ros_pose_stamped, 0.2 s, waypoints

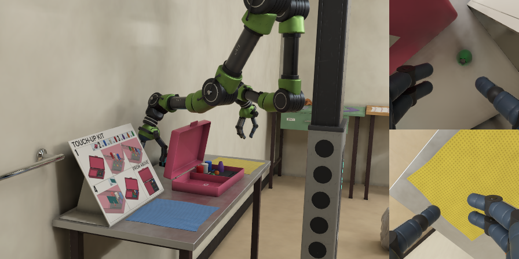R 299 -462 1001, 0 0 -100, 64 77 0, 31, tips 0 -25 146, 12 23 147, -12 23 147. L 565 33 956, -21 -4 -98, 70 69 -18, 48, tips 0 33 145, 12 -32 147, -12 -32 147. Base. Camera -248 1765 1418, 34 -92 -17, -94 -35 2
right_pose: {position: {x: 0.2994, y: -0.4625, z: 1.0008}, orientation: {x: -0.341, y: -0.940, z: 0.000, w: 0.000}}
right_gripper: {position: 0.0307}
right_thumb: {thumb_x: 0.0000, thumb_y: -0.0245, thumb_z: 0.1459}
right_index: {index_x: 0.0115, index_y: 0.0233, index_z: 0.1469}
right_middle: {middle_x: -0.0115, middle_y: 0.0232, middle_z: 0.1468}
left_pose: {position: {x: 0.5652, y: 0.0329, z: 0.9557}, orientation: {x: -0.391, y: -0.914, z: 0.060, w: 0.088}}
left_gripper: {position: 0.0480}
left_thumb: {thumb_x: 0.0000, thumb_y: 0.0332, thumb_z: 0.1453}
left_index: {index_x: 0.0115, index_y: -0.0320, index_z: 0.1467}
left_middle: {middle_x: -0.0115, middle_y: -0.0319, middle_z: 0.1467}
base: {forward: 0.0000, left: 0.0000, turn_left: 0.000}

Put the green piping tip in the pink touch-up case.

right_pose: {position: {x: 0.2996, y: -0.4627, z: 1.0006}, orientation: {x: -0.341, y: -0.940, z: 0.000, w: 0.000}}
right_thumb: {thumb_x: 0.0000, thumb_y: -0.0245, thumb_z: 0.1460}
right_index: {index_x: 0.0115, index_y: 0.0235, index_z: 0.1468}
right_middle: {middle_x: -0.0115, middle_y: 0.0233, middle_z: 0.1467}
left_pose: {position: {x: 0.5603, y: 0.0466, z: 0.9240}, orientation: {x: -0.444, y: -0.888, z: 0.002, w: 0.118}}
left_gripper: {position: 0.0476}
left_thumb: {thumb_x: 0.0000, thumb_y: 0.0330, thumb_z: 0.1453}
left_index: {index_x: 0.0115, index_y: -0.0326, index_z: 0.1466}
left_middle: {middle_x: -0.0115, middle_y: -0.0317, middle_z: 0.1467}
base: {forward: 0.0000, left: -0.0001, turn_left: 0.000}
